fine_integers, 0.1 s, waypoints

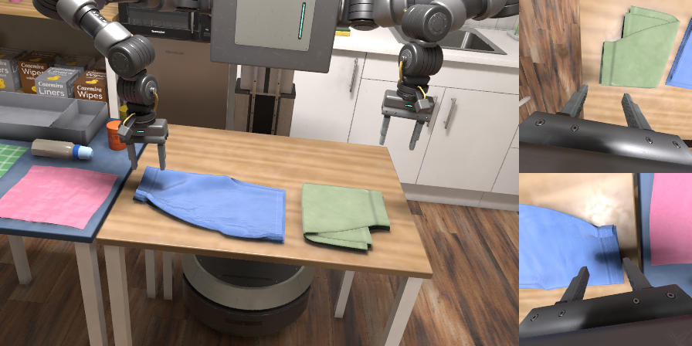R 447 -289 81, 0 9 -100, -1 -100 -9, 62. L 444 327 211, 0 0 -100, -18 -98 0, 62. Base. Camera 1476 -23 723, -85 2 -53, -3 100 9
44687,-28861,8112,-30564,84,46,6187,44401,32748,21138,31274,-2798,-45,6155,0,0,0

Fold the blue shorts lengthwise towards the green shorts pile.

44362,-29604,8045,-30554,292,52,6187,44909,31993,21140,31262,-3006,-58,6155,0,0,0
